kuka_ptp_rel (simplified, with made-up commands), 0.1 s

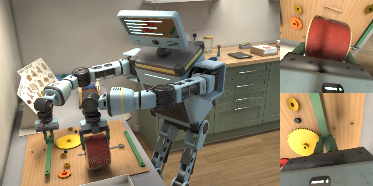R joints 110 32 -99 51 -86 79 -37, 648 -338 873, 0 -1 -100, 83 -56 0, 19. L joints 116 0 -94 51 -86 89 -68, 608 4 963, 0 1 -100, -87 49 0, 100. Torso joints 431. Base. Camera 1267 887 1620, -69 -63 -36, -66 75 -4

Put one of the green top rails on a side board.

R: PTP_REL {A1 1.51, A2 2.14, A3 -0.07, A4 5.72, A5 -0.28, A6 0.94, A7 7.09}
R: GRIP(0.3)
L: PTP_REL {A1 0.76, A2 0.12, A3 0.29, A4 0.78, A5 0.45, A6 0.75, A7 4.33}
L: GRIP(89.8)
